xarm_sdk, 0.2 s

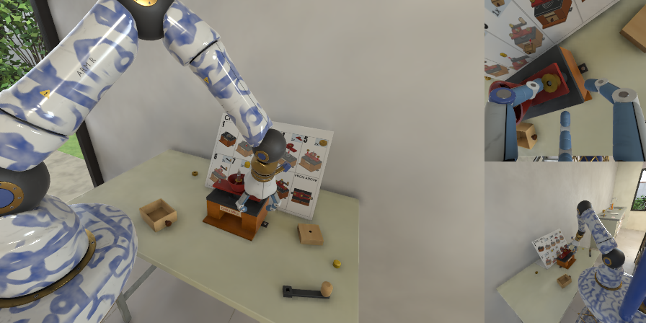R 494 -207 112, 33 23 -91, -75 -53 -41, 69, tips 0 -43 147, 36 21 146, -36 21 146. Base. Camera 7 -428 530, 77 43 -47, 50 -86 3
arm.set_servo_cartesian([494.1, -207.3, 111.8, -156.1, -0.1, -54.6])
arm.set_gripper_position(412)
arm.move_thumb(0.0, -43.3, 146.7)
arm.move_index(36.3, 21.2, 146.3)
arm.move_middle(-36.2, 21.2, 146.2)
base.move(0.0, 0.0, 0.0)

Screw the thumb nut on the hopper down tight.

arm.set_servo_cartesian([504.0, -220.0, 111.5, -156.1, -0.1, -55.1])
arm.set_gripper_position(416)
arm.move_thumb(0.0, -44.2, 146.7)
arm.move_index(36.6, 21.4, 146.4)
arm.move_middle(-36.4, 21.4, 146.2)
base.move(0.0, -0.1, 0.0)
